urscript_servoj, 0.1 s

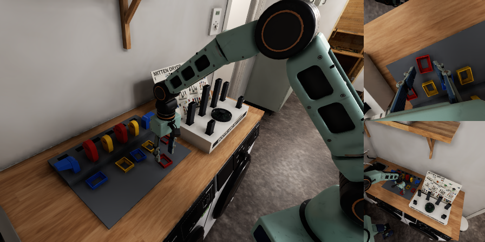R joints -38 41 -2 94 2 45 8, 462 316 61, 0 0 -100, -45 89 0, 57. Torso joints 424. Base. Camera -52 450 604, 76 -29 -58, -29 -95 9
servoj([-0.6557, 0.7172, -0.0334, 1.6330, 0.0302, 0.7923, 0.1426])
rq_move(150)
set_torso([0.424])
set_base([0.000, 0.000, 0.0000])

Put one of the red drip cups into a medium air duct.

servoj([-0.6551, 0.7174, -0.0328, 1.6356, 0.0306, 0.7879, 0.1419])
